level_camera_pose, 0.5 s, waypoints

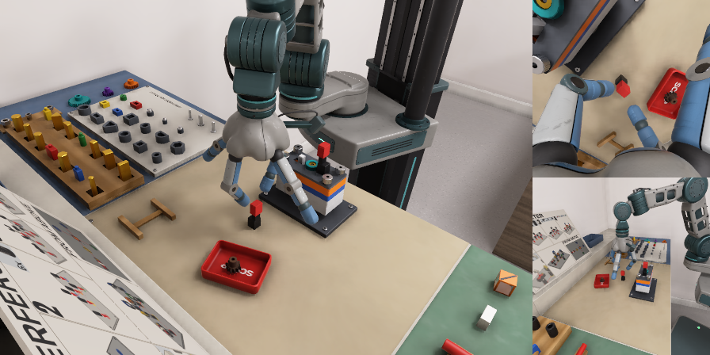R -6 452 567, 0 100 0, -68 0 -74, 34, tips 0 -26 157, 124 0 138, 0 27 157, -124 0 138. Base. Camera 537, 2 60 80, 100 -3 0
R498613392500600500432500426034t500500500i500500500m500500500r500500500 B500500500

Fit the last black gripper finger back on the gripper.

R498629392500600500433500426034i499500500
